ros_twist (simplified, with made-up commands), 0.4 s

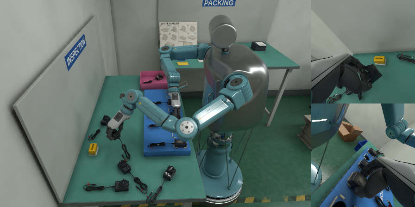R 330 40 63, 0 -1 -100, 0 100 -1, 42, tips 14 18 124, 21 75 126, 4 76 125. L 660 257 120, 10 -13 -99, -69 -72 3, 33, tips 15 -23 124, 21 -71 125, 5 -72 125. Base. Camera 489 1033 838, -3 -82 -57, -100 4 0

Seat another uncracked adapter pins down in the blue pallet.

right_twist: {linear: {x: 0.071, y: -0.008, z: 0.161}, angular: {x: 0.26, y: 0.33, z: -0.22}}
right_gripper: {position: 0.057}
right_thumb: {thumb_x: 0.002, thumb_y: -0.006, thumb_z: 0.000}
right_index: {index_x: 0.000, index_y: 0.006, index_z: 0.000}
right_middle: {middle_x: 0.000, middle_y: 0.003, middle_z: 0.000}
left_twist: {linear: {x: -0.046, y: -0.100, z: 0.109}, angular: {x: -0.69, y: -0.53, z: -0.22}}
left_gripper: {position: 0.019}
left_thumb: {thumb_x: 0.000, thumb_y: 0.000, thumb_z: 0.000}
left_index: {index_x: 0.000, index_y: 0.000, index_z: 0.000}
left_middle: {middle_x: 0.000, middle_y: 0.000, middle_z: 0.000}
cmd_vel: {linear: {x: 0.000, y: 0.000}, angular: {z: 0.000}}
